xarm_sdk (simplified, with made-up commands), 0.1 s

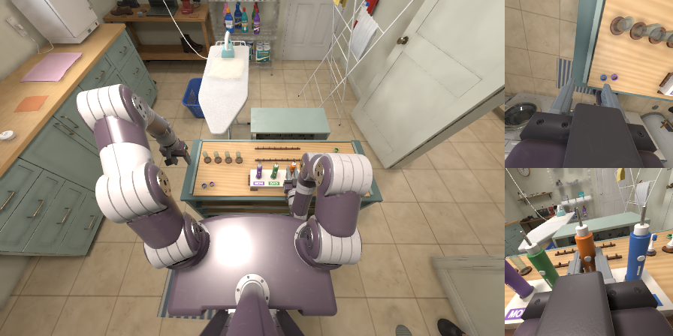R 420 -195 125, 100 1 -6, 1 -100 0, 25. L 426 328 190, 0 0 -100, 0 -100 0, 52. Base. Head 0 60. Camera 9 0 858, 50 0 -87, 0 -100 0
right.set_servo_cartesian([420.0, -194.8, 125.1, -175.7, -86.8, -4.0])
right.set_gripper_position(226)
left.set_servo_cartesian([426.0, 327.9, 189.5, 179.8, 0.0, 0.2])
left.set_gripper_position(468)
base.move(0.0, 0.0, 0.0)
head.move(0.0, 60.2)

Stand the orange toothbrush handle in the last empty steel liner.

right.set_servo_cartesian([420.0, -194.4, 119.3, -175.8, -86.8, -3.9])
right.set_gripper_position(180)
left.set_servo_cartesian([425.9, 328.0, 189.5, 179.7, 0.0, 0.2])
base.move(0.1, -0.1, 0.0)
